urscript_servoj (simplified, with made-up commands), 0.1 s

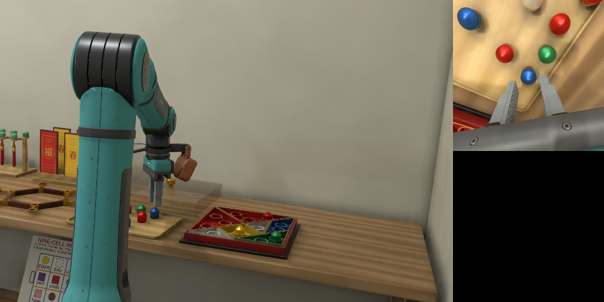R joints -31 1 110 0 69 63, 565 301 57, 0 0 -100, 53 85 0, 31. Camera -536 -620 468, 83 53 -18, 54 -84 7
servoj([-0.5388, 0.0177, 1.9137, 0.0005, 1.2076, 1.0969])
rq_move(183)

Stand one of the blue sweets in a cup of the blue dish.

servoj([-0.5385, 0.0221, 1.9240, 0.0005, 1.1931, 1.0966])
